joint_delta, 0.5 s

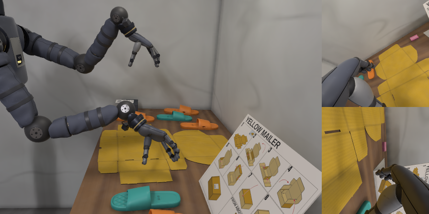R joints 24 2 0 81 -27 -62 -21, 644 -341 75, 7 -66 -75, 99 16 -5, 96, tips 15 -12 123, 21 106 124, 4 106 125, -13 107 122, -28 104 102. L joints 67 -14 -29 76 3 -109 33, 626 -41 382, 0 0 -100, -100 0 0, 96, tips 15 12 123, 21 -106 124, 4 -106 125, -13 -107 122, -28 -104 102. Torso joints 765. Base. Camera 437 -1201 529, 22 94 -28, 98 -22 4

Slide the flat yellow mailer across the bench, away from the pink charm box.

R498493499498489504502500t500500500 L496525473511521502503500 B500500500
